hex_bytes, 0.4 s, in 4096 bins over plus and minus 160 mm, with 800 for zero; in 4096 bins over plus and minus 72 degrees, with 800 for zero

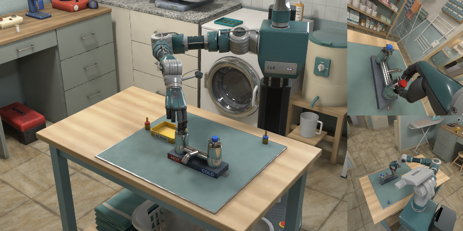R 15 851 1529, 2 99 -12, 12 -12 -98, 23, tips 15 29 123, 23 66 124, 6 66 124, -10 40 65, -22 39 58. Base. Camera 1001, -1 47 88, 100 1 0

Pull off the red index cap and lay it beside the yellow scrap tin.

80080080A800800800B787FD79481F8047E380A8007E98108007FF810800800800800800800
